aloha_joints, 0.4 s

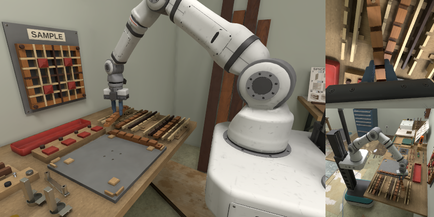R joints 19 48 86 0 45 59, 640 -202 74, 0 -1 -100, -98 -20 0, 21. Torso joints 530. Base. Camera 163 480 361, 31 -90 -31, -94 -33 1
[0.333, 0.844, 1.509, -0.006, 0.785, 1.037, 0.20, 0.530, 0.000, 0.000, 0.000]

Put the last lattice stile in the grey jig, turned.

[0.198, 0.749, 1.716, 0.003, 0.676, 0.858, 0.00, 0.530, 0.000, 0.000, 0.001]
